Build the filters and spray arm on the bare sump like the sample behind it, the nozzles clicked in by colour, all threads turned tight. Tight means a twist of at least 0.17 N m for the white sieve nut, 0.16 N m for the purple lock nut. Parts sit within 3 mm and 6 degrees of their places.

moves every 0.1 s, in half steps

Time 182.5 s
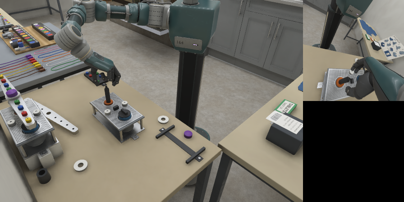C537 R453618439496600498598504518049t515515624i524579626m507579625r490540566l478539559e424568512

B501501501
B503503509
B508508524
B513514543
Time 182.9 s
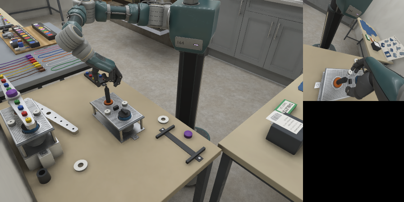C537 R456618436496600498598504520049t515515624i524579626m507579625r490540566l478539559e425567507

B518519558
B521523567
B523524570
B522523568
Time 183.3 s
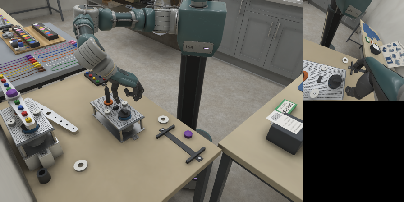C537 R480618408497600498593504538049t515515624i524579626m507579625r490540566l478539559e437567474

B519520562
B515517550
B510512534
B505505516
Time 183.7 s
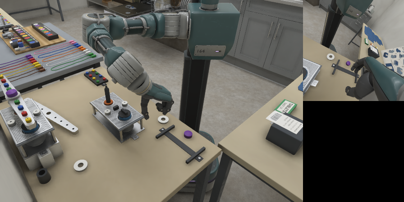C537 R504618390497600497586504551049t515515624i524579626m507579625r490540566l478539559e450567449

hold
hold
hold
hold
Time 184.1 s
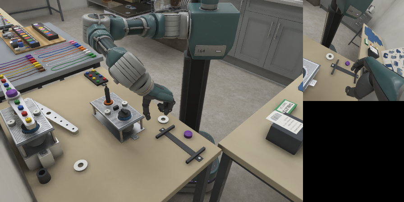C537 R503618391497600497586504552049t515515624i524579626m507579625r490540566l478539559e451568448

hold
hold
hold
hold
